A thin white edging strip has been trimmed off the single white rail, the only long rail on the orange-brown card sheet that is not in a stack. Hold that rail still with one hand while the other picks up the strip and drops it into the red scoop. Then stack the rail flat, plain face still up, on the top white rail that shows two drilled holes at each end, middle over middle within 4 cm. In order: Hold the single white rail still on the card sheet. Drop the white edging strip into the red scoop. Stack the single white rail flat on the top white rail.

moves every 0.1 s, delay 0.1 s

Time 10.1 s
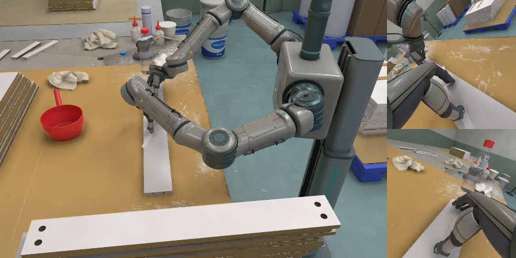C537 R455687562462592494472495596093t516490622i521603619m504605623r488606619l472602598e540605589 L465687504499600500471500404058t515492622i523426623m506413623r491468578l482467571e515650424

Rt494500500 Lt500494500i500507500m500505501
Rt494501500 Lt500495500i500507500m500505500
Lt500495500i500507500m500505500
Lt500494500i500507499m500505500
Li500507499m500505500
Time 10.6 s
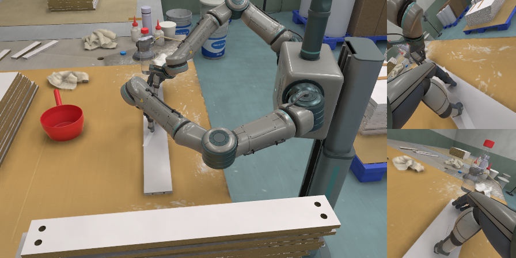C537 R455687562462592494472495596093t515490622i521603619m504605623r488606619l472602598e540605589 L465687504500600500471500404044t515487622i523437623m506419623r491468578l482467571e515650423

Rt494500499 Lt500494500m500505500
Lt500494500m500505500
Lt500494500i500503499m500505500
Lt500494500i500504499m500505500
Rt493501500 Lt501493500m500505500
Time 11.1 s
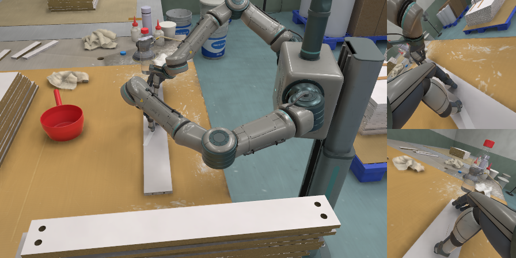C537 R455687562462592494472495596093t515490622i521603619m504605623r488606619l472602598e540605589 L465687504499600500471500404033t514483622i523443622m506426623r491468578l482467571e515650424

Li500498500m500505500
Lt500493500i500502500m500504501
Lt500493500i500497501m500504501
Lt500492500m500505500
Lt500492499i500503499m500506499
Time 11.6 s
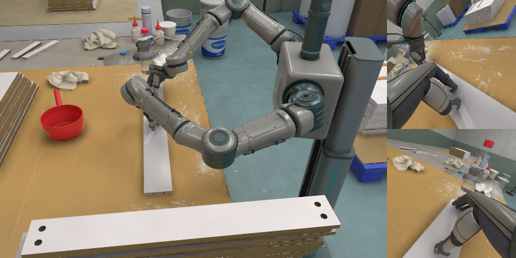C537 R455687562462592494472495596093t515490622i521603619m504605623r488606619l472602598e540605589 L465687504499600500471500404024t515477623i523442622m506433623r491468578l482467571e515650424

Lt500492499i500504499m500506500
Lm500505500
Lt501493499i500502499m500504500
Lt501494500i500503499m500504500
Rt495501499 Lm500504500
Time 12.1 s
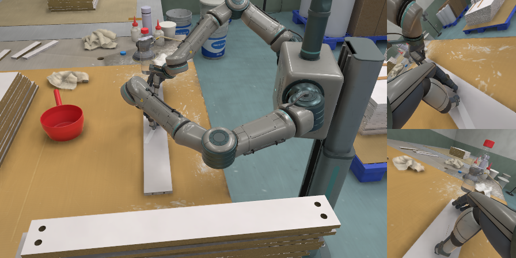C537 R455687562462592494472495596093t514490622i521603619m504605623r488606619l472602598e540605590 L465687504499600500471500404010t515470622i523448620m506442622r491468578l482467571e515650424

Lt500495500m500504500
Rt496501500 Lt500494500i500502499m500504500
Lt500494500m500504500
Lm500504500
Lt500494500i500501500m500504500
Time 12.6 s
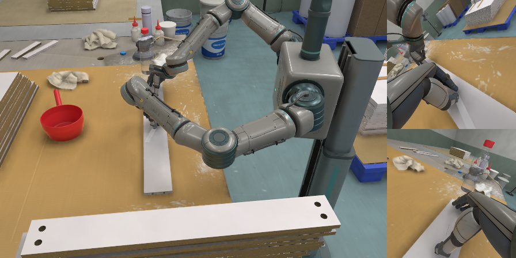C537 R455687562462592494472495596093t514490622i521603619m504605623r488606619l472602598e540605590 L465687504499600500471500404000t515464622i523450619m506448623r491468578l482467571e515650424

Lt500495500m500504500
Rt497502500 Lt500495500m500504500
Lt500494500
Lt500493499
Lt500492499
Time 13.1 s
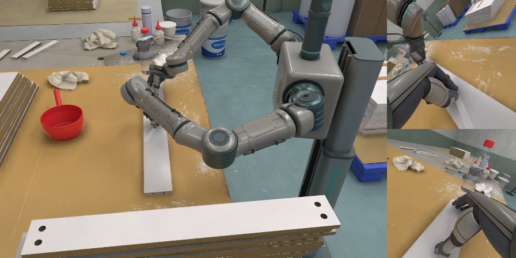C537 R455687562462592494471495596093t514490622i521603619m504605623r488606619l472602598e540605590 L465686504499600500471500404000t515461623i524450620m507449624r491468578l482467571e515650424

Lt500495498i500499500
Rt497501500 L499506501t501487495i499504499m499508497r500501498l501501498
L499501501501498500500t502482492i498506498m499511495r500501496l502501496
L499494500502494500500r500501496
Rt498502500 L498482499504490502500i498505498r500501496l502501496e506500488
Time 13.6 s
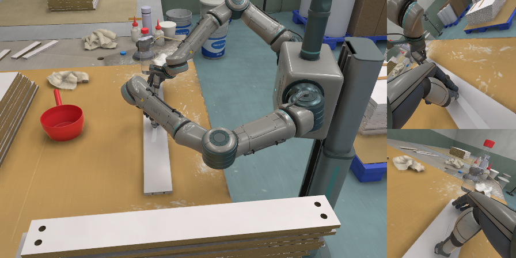C537 R455687562463592494471495596093t514490622i521603619m504605623r488606619l472602598e540605590 L465686504499600501475501403000t516461623i523451619m509450624r492469576l483468568e516650422

L496472499506486503500r500501496l501501496
L492470500506484503500r500501496l501501496
L487469500506483503500r500501496l501501496
L484471500506483503500r500501496l501500496
L482472499506483504500r500501496
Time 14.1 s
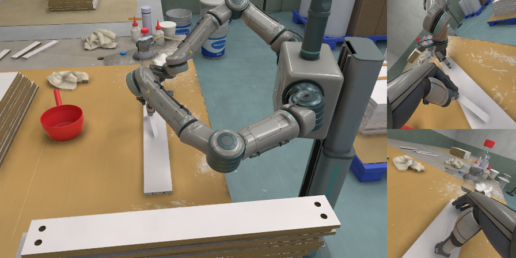C537 R455687562463593494471495596093t514490622i521603619m504605623r488606619l472602598e540605590 L460669504492599511504511401000t516461623i523452619m508450624r492471570l483470561e519645415

L480474500506484504500r500501496l501500497e503494495
Rt499502501 L478476500506484504500r500501496l500500498e500495499
L475478500506483503500r500500496l500500498e500494500
L474480500506483503500l500499499e499494502
Rt499502500 L473482500505483504500r500500497e498493503
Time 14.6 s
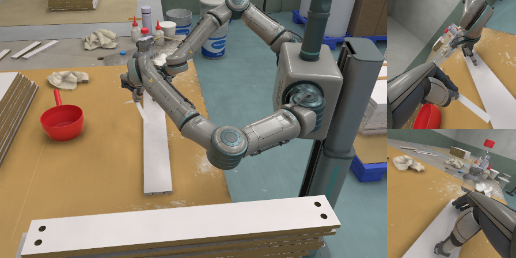C537 R455687562463593494471495596093t514490622i521603619m504605623r488606619l472602598e540605590 L448655504481597517534523409000t516461623i523452619m508450624r492472566l483469557e519642415

L471485500505483504500r500500497e497495504
L469488501506483504500e495497507
L469491501506484504500
L468493501505484504500
L467495501505483504500
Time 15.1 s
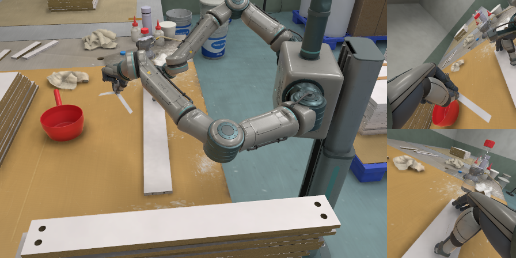C537 R455687562463593494471495596093t515490622i521603619m504605623r488606619l472602598e540605590 L431648504469593520558535426000t516461623i523452619m508450624r492472564l483469557e517639419

L467498501506483504500
L467499501506483505500e493502514
L466501501505483504500
L466502501505483504500
L466501501505482504500
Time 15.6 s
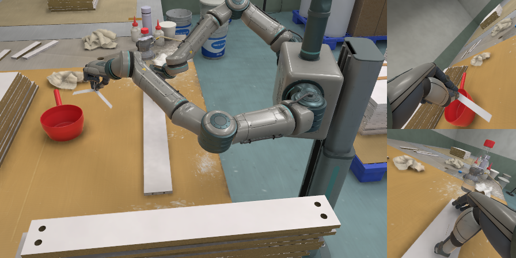C537 R455687562463593494471495596093t515490622i521603619m504605623r488606619l472602598e540605590 L412647505457588518575546453000t517461623i523452619m508450624r492472564l483469557e513638428

L467501501505483504500
L469501502505484504500e493504527
Rt499501500 L472502502505486504500
L480503501503489503500
L488501500501493502500
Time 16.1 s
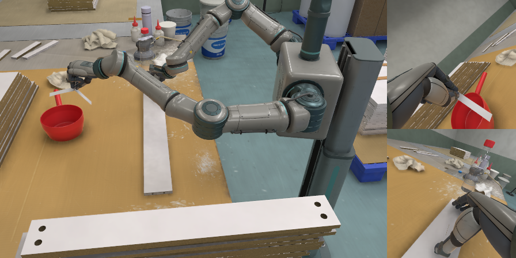C537 R455687562463593494471495596093t515490621i521603619m504605623r488606619l472602598e540605590 L397647505448584513582554479000t517461623i523452619m508450624r492472564l483469557e509638442

L494501500
L497501500500499500500
Rt500502501
hold
hold
hold
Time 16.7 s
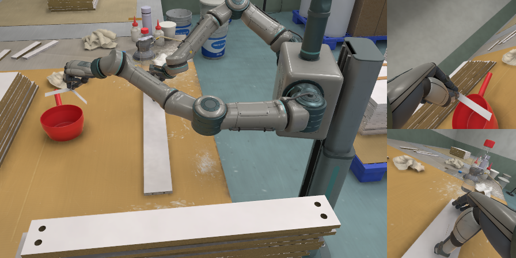C537 R455687562463593494471495596093t515490622i521603619m504605623r488606619l472602598e540605590 L395647505447584512582555482000t517461623i523452619m508450624r492472564l483469557e509637444

L498502500
hold
L498502500
hold
Rt499502500
hold
L499504500
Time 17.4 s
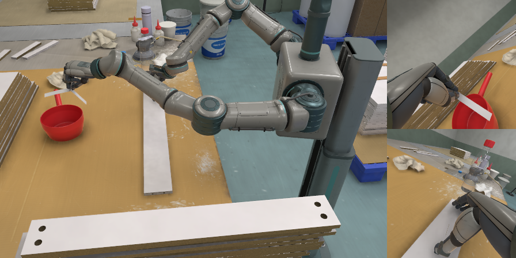C537 R455687562463593494471495596093t515490622i521603619m504605623r488606619l472602598e540605590 L395647505447584512582555482000t517461623i523452619m508450624r492472564l483469557e509637444

L498509500
L495517499
L491527498
L485531495
L476529490
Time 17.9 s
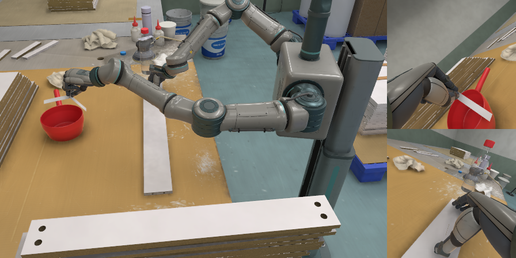C537 R455687562463593494471495596093t515490622i521603619m504605623r488606619l472602598e540605590 L391657504447584512582554482000t517461623i523452619m508450624r492472564l483469557e508641446

L475528488
L480531490
L488531494
L494527497
L498522499
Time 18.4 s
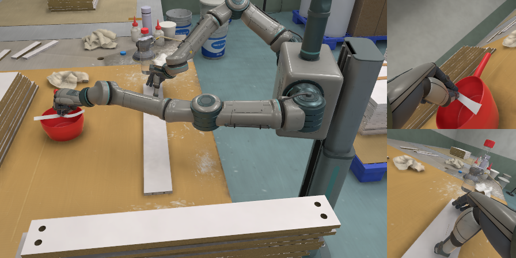C537 R455687562463593494471495596093t515490622i521603619m504605623r488606619l472602598e540605590 L382673500447584512582554482000t517461623i523452619m508450624r492472564l483469557e508645458

L499518500
L499513500t500484493i499502499m497507496r499499500l500500502
Lt499494496i501494502m499498498r499500503l500499504
Lt499506498i502486503m499485500r499499507l500500507
Lt499512499i501483503m500484499r500500509l500500508
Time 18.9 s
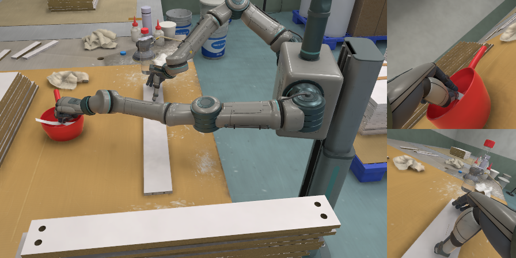C537 R455687562463593494471495596093t515490622i521603619m504605623r488606619l472602598e540605590 L382678499447584512582554482000t516460621i524446621m507446623r492471568l483469560e508647459

Li500486502m499485499r500499504
Lm500494499r500499503
Li500497500m500498500r500499503l500499502
Ll500499502
Lr500499503l500499502
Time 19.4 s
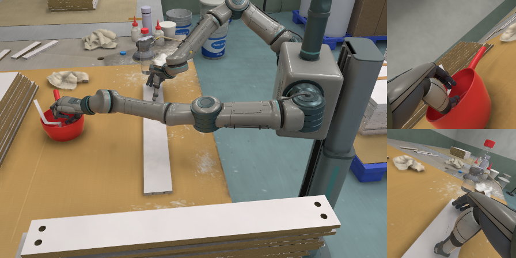C537 R455687562463593494471495596093t515490622i521603619m504605623r488606619l472602598e540605590 L382678499447584512582554482024t515472622i524432623m506433623r492470576l482468566e508647459

Ll500499505
hold
Ll500500502
Rt500502500 Ll500500501
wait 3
L501495500
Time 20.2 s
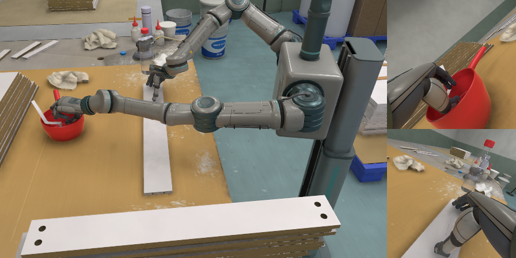C537 R455687562463593494471495596093t515490621i521603619m504605623r488606619l472602598e540605590 L382678499447584512582554482025t515472622i524432623m506433623r492469578l482468570e508647459

L502488500499499498500
L504476499499497496500e499490493
Rt499501501 L507465500499497494500e500486492
L511458498498496494500
R499503500t498502500 L516457499498495493500t500507500i500493500m500493500
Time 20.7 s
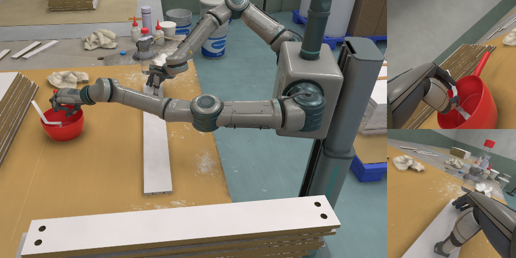C537 R455687562463593494471495596093t516490622i521603619m504605623r488606619l472602598e540605590 L385665499452587509586549484025t515472622i524432623m506433623r492469578l482468570e508640454

R499497500t498502500 L525465502498495492500t500519500i500482500m500481500
R500489500502500500500 L535476503498495492500t500529500i500472498m500471500
R503474502503500501500t499500501 L543487504498495493500t500528501i500472497m500470500e503498470
R510463505503501501500t501498500 L548496505498496493500t500521499i500481496
R522464512503501500500 L549503506498496492500t500511499
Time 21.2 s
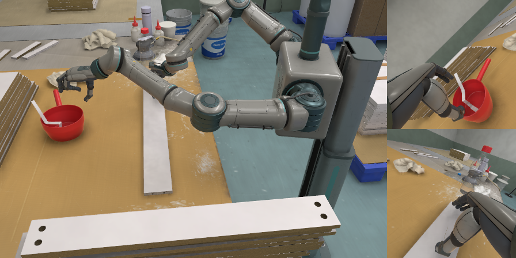C537 R456680563462592496471492595093t514491622i521603619m504605623r488606619l472602598e545600590 L404651500463593501592537491087t515503623i524402621m506400623r492469578l482468570e509636440

R533471519503500500500 L547507506497495491500e505500482
R539478523503500500500 L546512507497495491500e503504488
R542483525503500500500 L546516507498495492500
R543485525503500499500 L546518506498495492500
R543485524503500499500 L545519506498495491500
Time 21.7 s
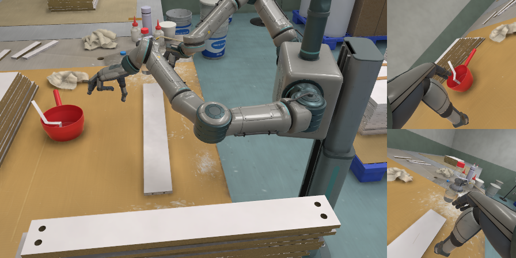C537 R475666574462592502472486595093t515490622i521603619m504605623r488606619l472602598e566591602 L430656502476597494597524498093t515510622i524396619m506395623r492469578l482468570e512636432

R543485525504500500500e546501524 L544519506498496491500e501501496
R543486525504500500500e546513530 L544520506498496492500e501502497
R539488523503501499500e541526532 L542522506498495492500e500501499
R534489521503501499500e534543536 L539525506497495492500e500500501
R525492515e522547531 L530530505498496492500e499503503
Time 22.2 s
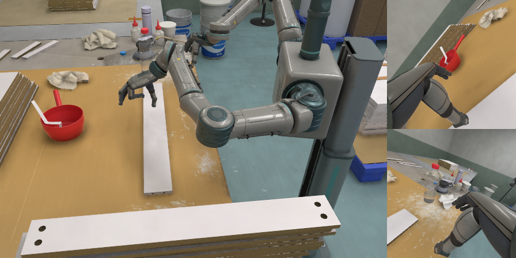C537 R498657588462592507472481594093t515490622i521603619m504605623r488606619l472602598e589603619 L455667505490599489599511506093t515510622i524396619m506395623r492469578l482468570e512636429

R516495510501500500500e513538521 L521534504498496492500e498507504
R507498505e505521510 L511530501498497494500
Re501506503 L504520500499498496500
L501510500
hold
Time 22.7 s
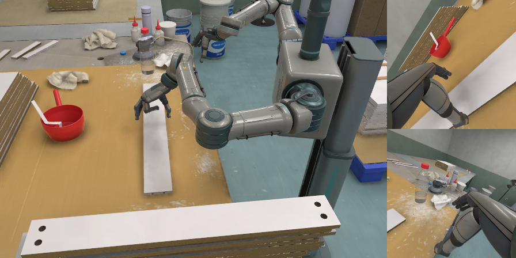C537 R504656591461592509472479594093t515490622i521603619m504605623r488606619l472602598e593613624 L463680506500599486599502511093t515510622i524396619m506395623r492469578l482468570e512639431

hold
hold
R500500500
hold
L500499500
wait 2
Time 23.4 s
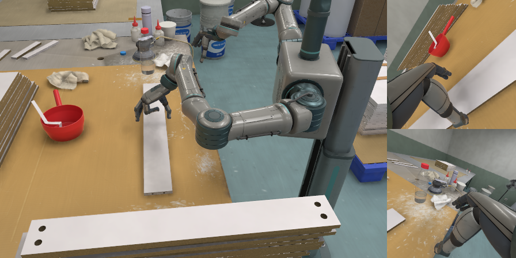C537 R504656592462592509472479594093t515490622i521603619m504605623r488606619l472602598e593613624 L463680506500599486599501511093t515510622i524396619m506395623r492469578l482468570e512639431

hold
L501504500
L502509500
L502515500
L501517499
L501516499
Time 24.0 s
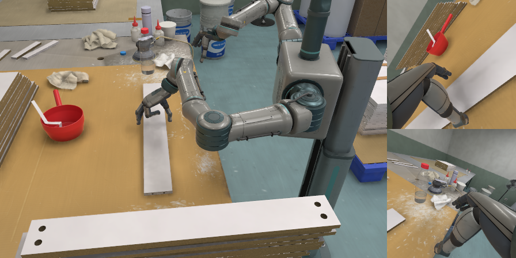C537 R504656592462592509472479594093t515490622i521603619m504605623r488606619l472602598e593613624 L464686506501599486599501511093t515510622i524396619m506395623r492469578l482468570e512641431

L500513500e500509501
L500511500
L500508500
L500505500
L501504500
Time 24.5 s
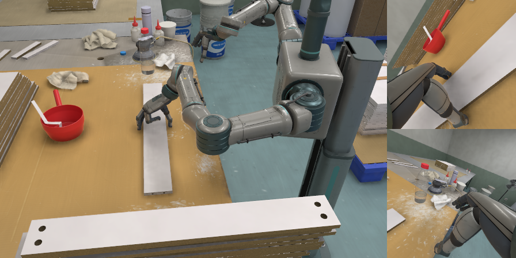C537 R504655592462592509472479594093t515490622i521603619m504605623r488606619l472602598e593613624 L464690506501599486599501511093t514510622i524396619m506395623r492469578l482468570e512644430

hold
Lt501494500i500504501m500505499
hold
Lt501494500m500505500
Lt501493500m500506500
Li500502501m500506501
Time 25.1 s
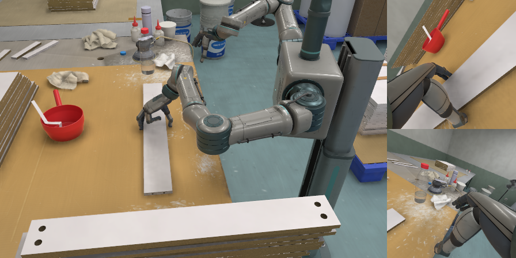C537 R504655592461592509472479594093t515490622i521603619m504605623r488606619l472602598e593613624 L464690506501599486599500511092t514507621i524400620m506401623r492469578l482468570e512644431

Lt501493501i500513503m500501500
Lt501493501i500502501
L499504499i500496499
hold
hold
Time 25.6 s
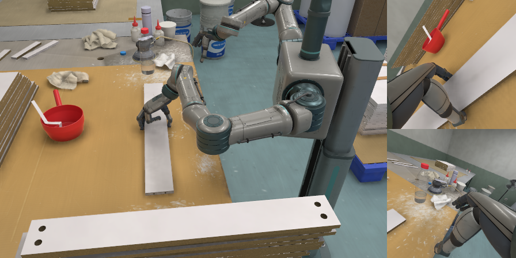C537 R504655592461592509472479594093t515490622i521603619m504605623r488606619l472602598e593613624 L464690506501599487599500511087t514504622i524402621m506403623r492469578l482468570e512644431

hold
Lt501495500
Lt501490501i499505501m500506500
Lt502470500i499514503m500516500r500501497l501501497
Lt504453494i499522503m499524498r500501496l501501496
Lt504448491i499521502m499524497r500501496l502501496
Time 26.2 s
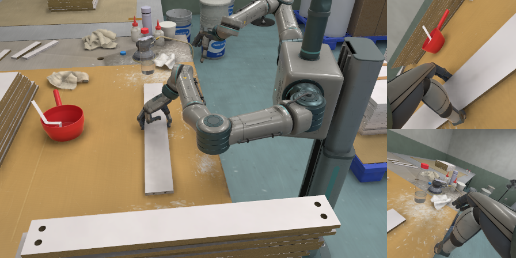C537 R504655592461592509472479594093t515490622i521603619m504605623r488606619l472602598e593613624 L464690506502599487599500511080t514502622i523406622m506407623r492470576l482469568e512644431

Lt505445487i499523501m499528495r500501496l502500496
Li499524501r500501496l502500496
Lr500501496l501501496
Lr500501496l500501496
Lm500529495r500501496l500501496
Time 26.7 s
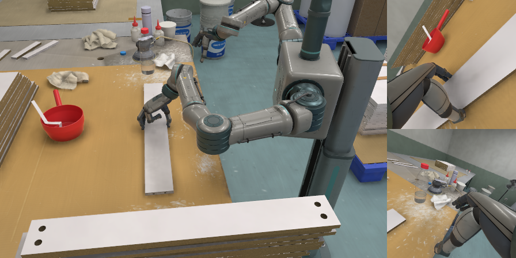C537 R504655592461592509472479594093t515490622i521603619m504605623r488606619l472602598e593613624 L464690506502599487599500511079t514500623i524406622m506407623r492471571l484470561e512644431

Lr500501496
Lr500501496l500499498
hold
hold
Lr500499498l500500499
hold
hold
Lr500499498l501500500
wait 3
R499499500 L499504499
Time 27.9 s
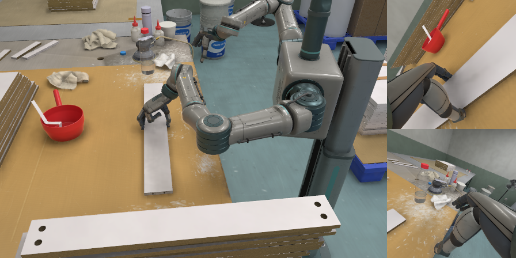C537 R504655592461592509472479594093t515490622i521603619m504605623r488606619l472602598e593613624 L464690506502599487599500511079t514500623i524406622m507407623r492471564l483469556e512644431

R499495500e499495500 L499500499e500497500
R499489500e499488500 L499493499e500491500
R500483500e499482500 L500484499e500484500
R501478500e499478500 L501475500e500477500
R501474500e500476499 L501469501e500472501
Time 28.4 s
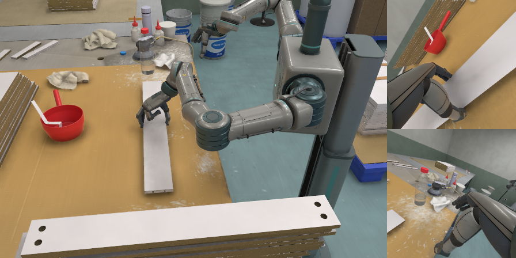C537 R504648592462592509472479594093t515490622i521603619m504605623r488606619l472602598e593606624 L464684505501599486599501511079t515499623i524405622m507406623r492471564l483469556e512637430

R501474500e500477499 L500470501500500501500e499474501
R500475500e500477499 L499473500e500476501
R500478500e499478500 L500477500e500477500
R501478500e499478500 L501476500e500477500
R501478500e500478500 L501476500e500477501
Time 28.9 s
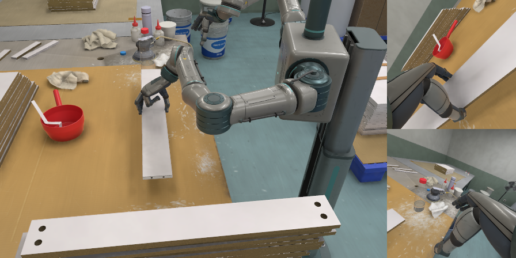C537 R504634591462592509472479594093t515490622i521603619m504605623r488606619l472602598e593593624 L464670506500599486599501511079t515499623i524405622m507406623r492471564l483469556e512624430

R501477500e499478500 L500476500e500477501
R500478500e499478500 L500477500e500477501
R500478500e499477500 L500476500e500477501
R501479500e500477499 L501476500e500477501
R501478500e500478500 L501476500e500477501
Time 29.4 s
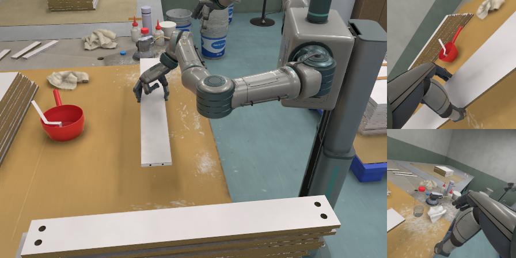C537 R504622591462592509472480594093t515490622i521603619m504605623r488606619l472602598e593581624 L464658506500599486599501511079t515499623i524405622m507406623r492471564l483469556e512611430

R500478500e499478500 L501477500e500477501
R500479500e499478500 L500478500e500478501
R501482500e499479500 L500480500e500480501
R501486500e499482500 L500484500e500483501
R501492500 L501490500t502448486r499500498
